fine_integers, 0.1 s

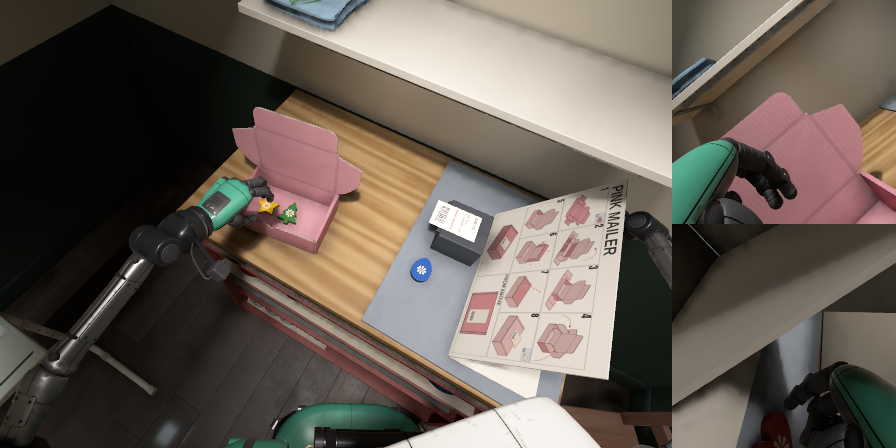R 642 -489 879, 26 -23 -94, 67 74 0, 52, tips 15 1 124, 15 92 126, 6 43 74, -10 40 66, -21 39 59. L 553 265 1042, 43 -31 -85, -69 49 -53, 36, tips 15 -21 124, 24 -72 125, 6 -73 125, -10 -40 66, -21 -39 60. Base. Camera 177 134 1640, 50 -4 -87, 2 -100 6
64177,-48865,87852,10140,26186,-1732,5213,1524,84,12411,1541,9244,12585,615,4348,7433,-960,3999,6623,-2141,3878,5930,55276,26520,104238,-12819,24843,-7131,3642,1501,-2103,12420,2361,-7239,12548,646,-7252,12527,-981,-3987,6617,-2101,-3868,5994,0,0,0

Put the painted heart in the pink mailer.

64213,-48935,87313,10136,26179,-1730,5241,1528,59,12485,1546,9264,12583,616,4382,7418,-963,4003,6652,-2117,3883,5975,55265,26507,104248,-12819,24843,-7132,3660,1517,-2053,12408,2371,-7170,12577,648,-7247,12530,-990,-4058,6552,-2076,-3860,6001,-3,1,1
